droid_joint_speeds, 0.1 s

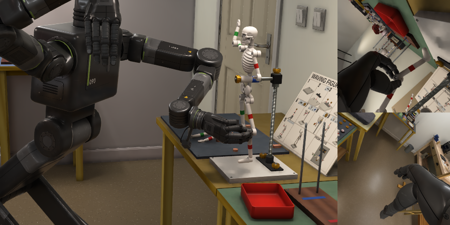R joints 157 67 -113 101 -102 116 -103, 405 -456 429, 0 0 -100, 50 -86 0, 96, tips 15 -12 123, 21 106 124, 4 106 125, -13 107 122, -28 104 102. L joints 87 20 -112 106 -9 -87 11, 582 70 141, 82 58 1, -57 79 22, 11, tips 17 -31 125, 23 -58 124, 5 -55 123, -10 -43 56, -22 -42 51. Torso joints 226. Base. Camera 1025 -1501 617, -40 88 -25, 91 42 3

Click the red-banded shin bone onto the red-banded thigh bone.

[0.00, 0.00, 0.00, 0.00, 0.00, 0.00, 0.00, 0.00, 0.000, 0.000, 0.000, 0.000, 0.000, 0.000, 0.000, 0.000, 0.000, 0.000, 0.000, 0.000, 0.000, 0.000, 0.000, 0.00, 0.00, 0.00, 0.00, 0.00, 0.00, 0.00, 1.00, 0.000, 0.000, 0.000, 0.000, 0.000, 0.000, 0.000, 0.000, 0.000, 0.000, 0.000, 0.000, 0.000, 0.000, 0.000, 0.000, 0.000, 0.000, 0.00]
